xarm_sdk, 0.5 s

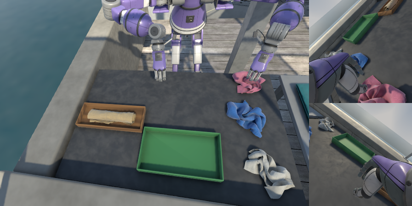R 530 -162 973, 0 4 -100, 100 1 0, 35, tips 15 22 125, 21 72 125, 4 72 125, -13 73 122. L 502 302 938, -13 6 -99, -88 46 14, 31, tips 15 -24 124, 21 -70 126, 4 -70 125, -13 -70 122. Base. Camera 1119 -98 1647, -52 -13 -85, -7 99 -11
right.set_servo_cartesian([530.3, -161.6, 973.1, -180.0, -2.0, 90.4])
right.set_gripper_position(311)
right.move_thumb(15.1, 21.9, 124.7)
right.move_index(20.8, 72.2, 125.4)
right.move_middle(3.9, 71.8, 125.2)
right.move_ring(-12.5, 72.8, 121.6)
left.set_servo_cartesian([502.1, 302.2, 938.2, 171.7, -0.1, -117.4])
left.set_gripper_position(276)
left.move_thumb(15.3, -23.7, 124.5)
left.move_index(21.0, -69.7, 125.7)
left.move_middle(3.9, -69.9, 125.4)
left.move_ring(-12.8, -70.5, 121.6)
base.move(0.0, 0.0, 0.0)

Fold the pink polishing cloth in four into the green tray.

right.set_gripper_position(315)
right.move_thumb(15.2, 21.6, 124.7)
right.move_index(20.8, 72.5, 125.6)
right.move_middle(4.1, 72.5, 125.1)
right.move_ring(-12.5, 73.0, 121.6)
left.set_servo_cartesian([506.1, 301.3, 894.8, 168.6, -0.1, -136.9])
left.set_gripper_position(278)
left.move_thumb(15.2, -23.9, 124.5)
left.move_index(21.0, -69.6, 125.7)
left.move_middle(3.9, -70.7, 125.5)
left.move_ring(-12.8, -71.3, 121.7)
base.move(0.1, -0.3, 0.0)
